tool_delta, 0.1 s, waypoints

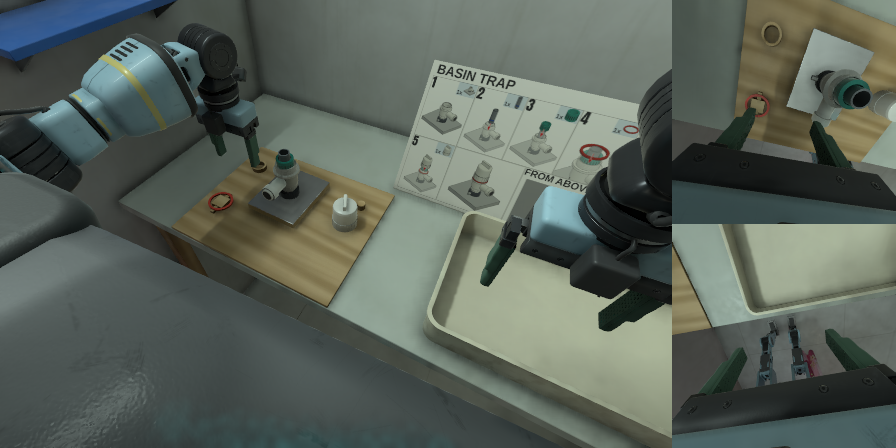R 228 320 170, 0 100 0, 90 0 -44, 110. L -207 436 558, 0 100 0, 90 0 -44, 76. Base. Head 26 50. Camera 1426, 0 76 64, 100 0 0

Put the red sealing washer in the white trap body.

R500500500 L473459556500500500500 B500500500 E501499
